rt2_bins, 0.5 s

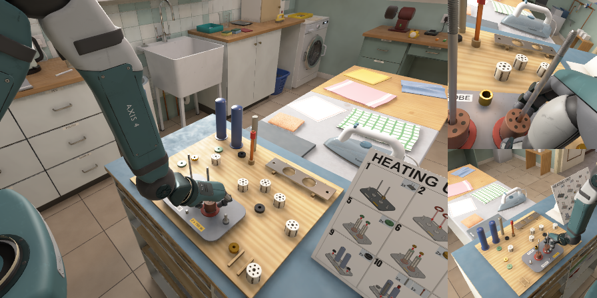R 491 -24 58, 18 29 -94, 85 -52 0, 38, tips 15 20 125, 24 73 126, 6 73 125. Base. Camera 204 -392 592, 55 58 -60, 72 -69 -2

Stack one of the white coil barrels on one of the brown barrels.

0 130 106 153 128 128 115 142 128 127 128 128 129 128 128 129 128 128 128 128
